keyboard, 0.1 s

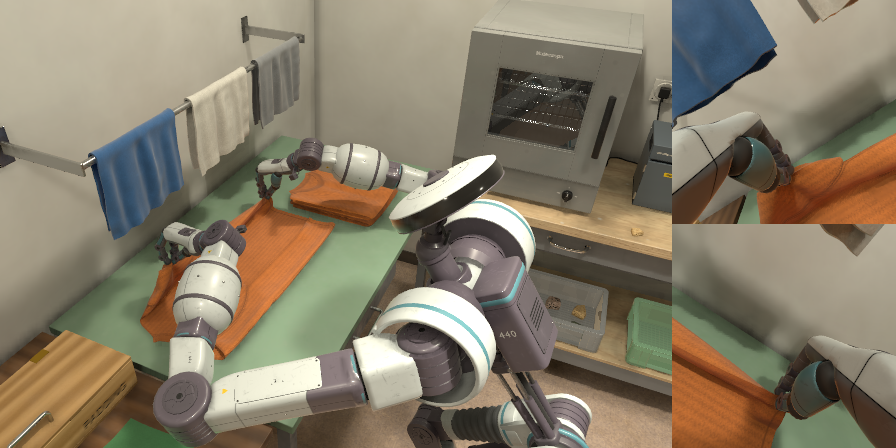R -233 1059 1704, -24 96 11, -88 -26 40, 0, tips 21 48 154, 30 64 155, 5 61 154. L -442 997 1261, -42 88 21, 79 47 -39, 0, tips 19 -51 154, 30 -59 154, 3 -61 154. Base. Camera 1938, 1 57 82, 100 -1 0

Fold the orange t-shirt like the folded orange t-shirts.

R> d4 s2 j1 L> d9 f2 s4
